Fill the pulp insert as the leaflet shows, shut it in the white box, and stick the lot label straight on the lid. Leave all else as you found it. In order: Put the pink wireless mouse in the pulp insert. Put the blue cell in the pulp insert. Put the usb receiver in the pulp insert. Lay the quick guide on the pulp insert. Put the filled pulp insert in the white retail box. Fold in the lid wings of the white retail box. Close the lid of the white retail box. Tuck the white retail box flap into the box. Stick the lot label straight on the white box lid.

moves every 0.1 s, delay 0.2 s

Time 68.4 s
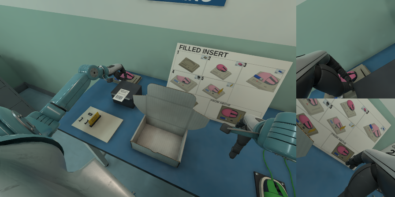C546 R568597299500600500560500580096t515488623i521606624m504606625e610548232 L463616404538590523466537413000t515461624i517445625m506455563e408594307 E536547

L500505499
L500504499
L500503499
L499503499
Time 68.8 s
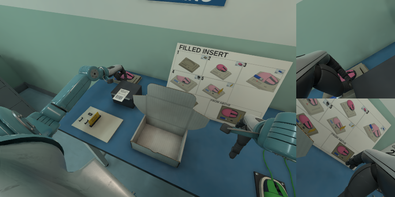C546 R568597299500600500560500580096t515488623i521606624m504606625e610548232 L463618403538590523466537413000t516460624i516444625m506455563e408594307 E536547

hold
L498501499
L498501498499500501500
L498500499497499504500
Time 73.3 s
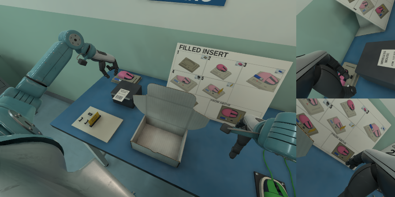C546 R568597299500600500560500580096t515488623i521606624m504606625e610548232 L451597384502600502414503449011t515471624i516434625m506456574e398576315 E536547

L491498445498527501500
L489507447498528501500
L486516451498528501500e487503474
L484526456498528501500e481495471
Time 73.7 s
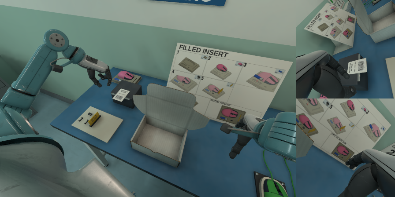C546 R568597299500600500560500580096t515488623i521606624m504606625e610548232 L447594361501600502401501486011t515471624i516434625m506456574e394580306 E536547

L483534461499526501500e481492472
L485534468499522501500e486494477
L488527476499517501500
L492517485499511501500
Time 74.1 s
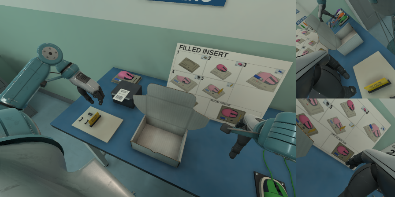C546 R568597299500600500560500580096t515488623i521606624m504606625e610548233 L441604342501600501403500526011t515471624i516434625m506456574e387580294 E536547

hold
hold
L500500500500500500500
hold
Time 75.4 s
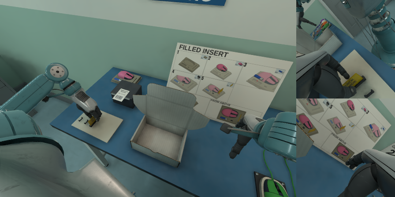C546 R568597299500600500560500580096t515488623i521606624m504606625e610548232 L437618335500600500409500542011t515471624i516434625m506456574e386582287 E536547

Lt500495500i500504500
hold
Li500505500
Lt500496500i500505500
Li500505500
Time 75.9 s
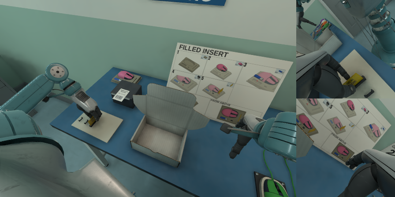C546 R568597299500600500560500580096t515488623i521606624m504606625e610548232 L437618335500600500409500542004t515467624i516438625m506456574e386582287 E536547

Lt500497500i501505500
Lt500497500i501505500
Lt500496500i501505500
Li500505499
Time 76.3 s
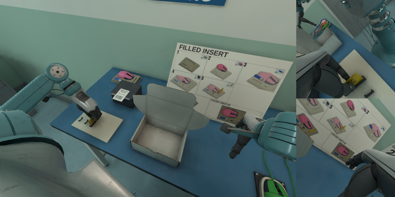C546 R568597299500600500560500580096t515488623i521606624m504606625e610548232 L437618335500600500409500542000t516464624i516444626m506456574e386582287 E536547

Lt499496500
Lt500497499i501504499
Lt501492497i502509497m500500498
Lt501488495i502514495m500500497
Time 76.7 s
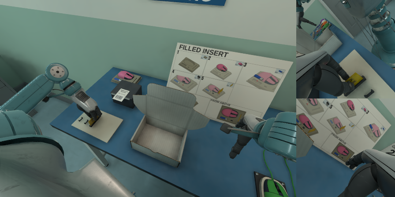C546 R568597299500600500560500580096t515488623i521606624m504606625e610548232 L437618335500600500409500542000t515462625i516447626m506456574e386582287 E536547

Li502513495m500500497
Lt501487496i502513495m500500497
Lm500500497
Lm500500497
hold
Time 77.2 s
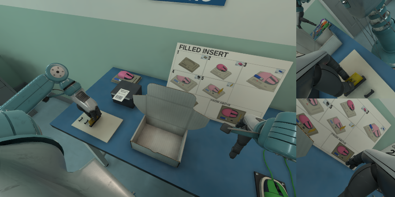C546 R568597299500600500560500580096t515488623i521606624m504606625e610548232 L437618335500600500409500542000t515461624i517448626m506456570e386582287 E536547

Lm500500497
R503493498 L500495500
R507482495 L500487500m500500497
R512469491 L501480500
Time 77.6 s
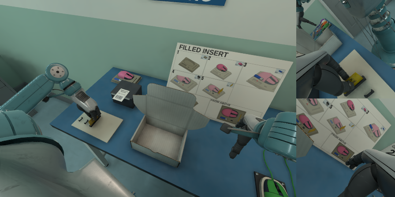C546 R568597299500600500560500580096t515488623i521606624m504606625e610548232 L437618335500600500409500542000t515460624i516448626m507456566e386582287 E536547

R516461488 L502477501e496488508
R518457487 L506475503m500499498e492479512
R518456487 L510473504e494479516
R515462489 L512475505
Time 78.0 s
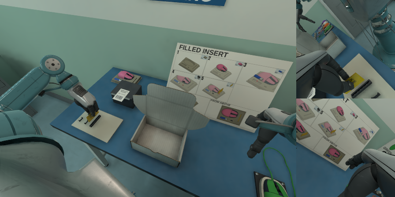C546 R573583295500600500560500580096t515488623i521606624m504606625e613542227 L438610336500600500409500542000t515460624i516448626m507456564e385580289 E536547

R512470491 L511480505
R507482494 L507488503
R503492498
hold
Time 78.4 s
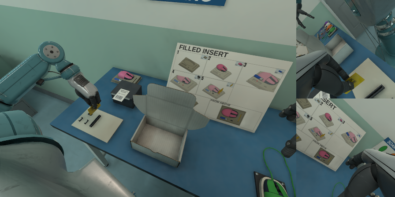C546 R579568290500600500560500580096t515488623i521606624m504606625e615534219 L442600338500600500409500542000t515460624i516448626m507455563e384572296 E536547

hold
hold
B501504500
B504516501
B507531501
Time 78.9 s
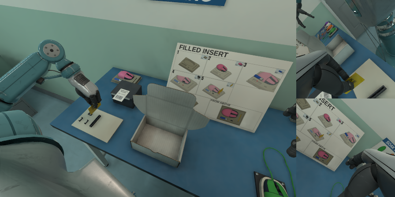C546 R579567290500600500560500580096t515488623i521606624m504606625e615533219 L443599338500600500409500542000t515460624i516448626m507455563e384572297 E536547

B509543502
L498501502 B511551503
B512554503
B512552502
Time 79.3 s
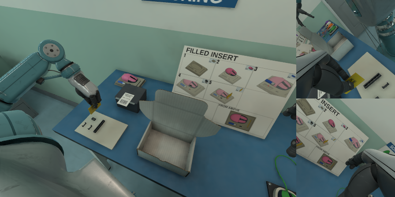C546 R579567290500600500560500580096t515488623i521606624m504606625e613533221 L443600338500600500409500542000t515460624i516448626m507455563e381572299 E536547

B511545501
B508534501
B504519501
hold
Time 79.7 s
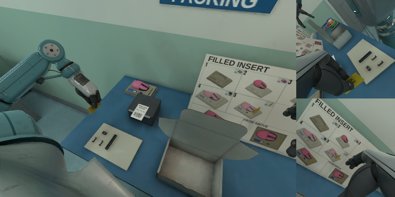C547 R580567290500600500560500580096t515488623i521606624m504606625e615533219 L443600338500600500409500542000t515460624i516448626m507455563e383572297 E536547

hold
hold
hold
hold
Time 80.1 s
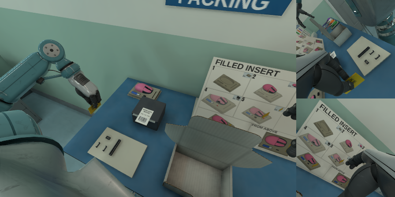C546 R579567290500600500560500580096t515488623i521606624m504606625e615533219 L443599338500600500409500542000t515460624i516448626m507455563e384572297 E536547

hold
hold
L511493506501500501500
L523487514503500502500
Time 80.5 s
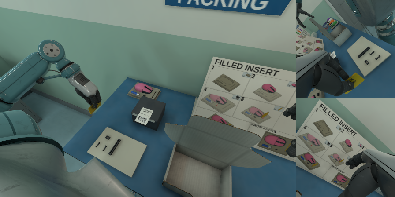C546 R579567290500600500560500580096t515488623i521606624m504606625e615533219 L443599338500600500409500542000t515460624i516448626m507455563e384572297 E536547

L536486521504500503500
L544488524504500503500
L546492526504500503500
L545496527505500503500e523416540
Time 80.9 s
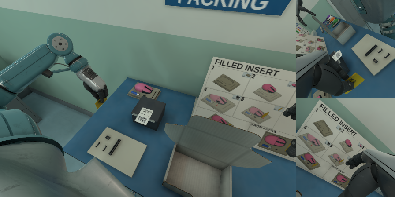C546 R579567290500600500560500580096t515488623i521606624m504606625e615533219 L452595343497600504409496542000t515460624i516448626m507455563e385564306 E536547

L545498528505499502500e538420538
L547500529505499502500
L550503528505500502500
L549504528506500502500
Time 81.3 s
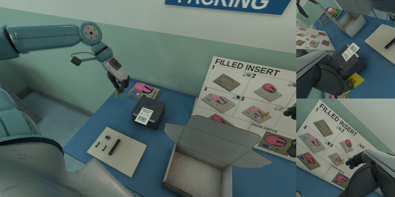C546 R579567290500600500560500580096t515488623i521606624m504606625e615532219 L470592355491599510410488541000t515460624i516448626m507455563e396531324 E536547

L548510527506500502500
L546518526505500503500
L540530522505500503500
L532538517506500502500t502487495
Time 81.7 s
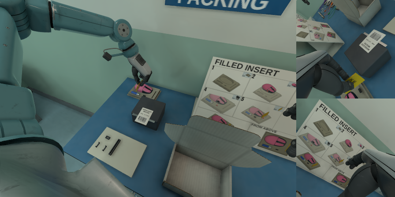C546 R579567290500600500560500580096t515488623i521606624m504606625e615533219 L491595367486598517410481540000t515460624i516448626m507455563e421518336 E536547

L522537512505500502500
L516530508503500501500
L509518505502500500500
hold
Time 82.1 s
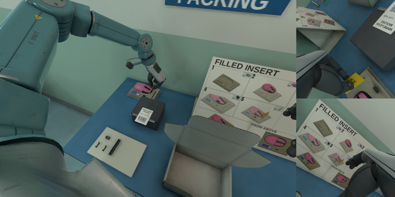C546 R579567290500600500560500580096t515488623i521606624m504606625e615533219 L505609374482596523412474539000t515460624i516448626m507455563e441523342 E536547

L500501500501500500500
hold
L500500500
L499498500
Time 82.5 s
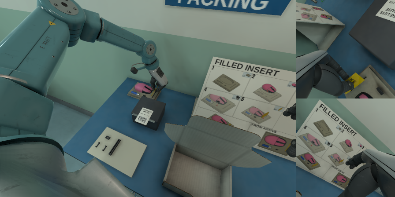C546 R579567290500600500560500580096t515488623i521606624m504606625e615533219 L507613376481595525412472538000t515460624i516448626m507455563e444525343 E536547

L497488500
L494476499
L486470496
L476472492
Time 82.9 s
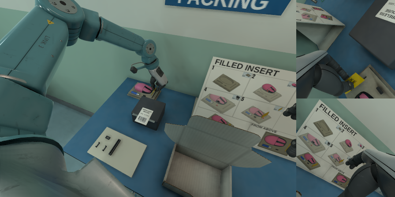C546 R579567290500600500560500580096t515488623i521606624m504606625e615533218 L507611376481595525412472538000t515460624i516448626m507455563e443524342 E536547

L464479488e463484488
L455488484
L452492481
L451494480
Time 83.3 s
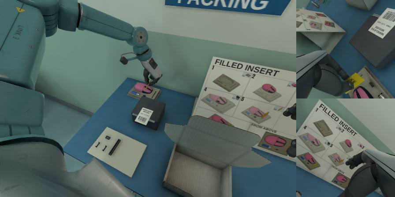C546 R579567290500600500560500580096t515488623i521606624m504606625e615533219 L494599372482595526412473538000t515460624i516448626m507455563e426516337 E536547

L451494481
L452494482
L459495484
L469497487
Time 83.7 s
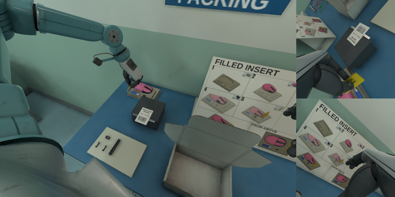C546 R579567290500600500560500580096t515488623i521606624m504606625e615533218 L473596364482595526412473538000t515460624i516448626m507455563e402522327 E536547

L482499493
hold
hold
hold
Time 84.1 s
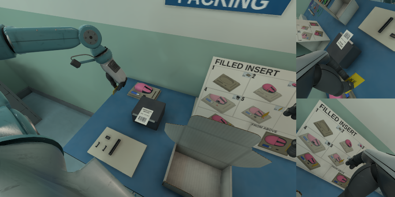C546 R579567290500600500560500580096t515488623i521606624m504606625e616533219 L463595359482595526412473538000t515460624i516448626m507455563e393534321 E536547

hold
L499500501
L496500503500498500500e500500499
L493501506500497500500
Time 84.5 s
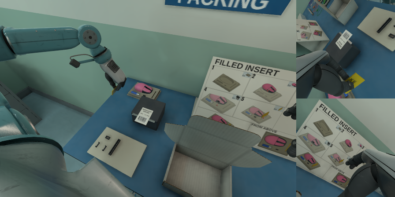C546 R579567290500600500560500580096t515488623i521606624m504606625e615532219 L462595359481595525412473538000t515460624i516448626m507455563e393534321 E536547

L491502508500496500500
L491504509500496500500e498509498
L492503506500497500500e497517499
L495501503e499531497
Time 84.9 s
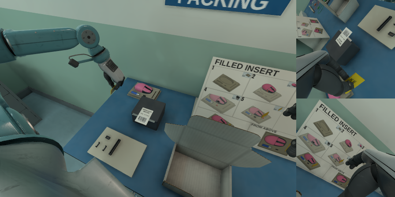C546 R579567290500600500560500580096t515488623i521606624m504606625e615533219 L459596362480595524410473534000t515460624i516448626m507455563e391538320 E536547

L500502502500499500500e502538500
L503503504t503487495i502512495e504522502
L503505506500498501500e506520503
L506508508500497501500e513535505
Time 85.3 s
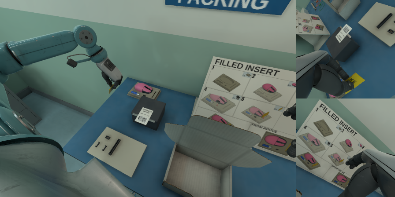C546 R579567290500600500560500580096t515488623i521606624m504606625e615533218 L458597363480595524409473532000t515460624i516448626m507455563e391548319 E536547

L515511509500498500500e523545509
L524508508e532545512
L532503506500502500500e539538515
L537497504501504500500e542528516
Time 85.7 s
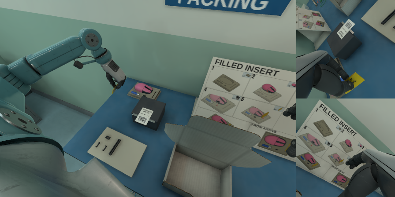C546 R579567290500600500560500580096t515488623i521606624m504606625e615533218 L461600367479595523408473529000t515460624i516447625m507455563e397562322 E536547

L538493503501504500500e542520516
L534491501500504500500e539513514
L530490500500504500500e534508511
L523491500501503500500e527504509
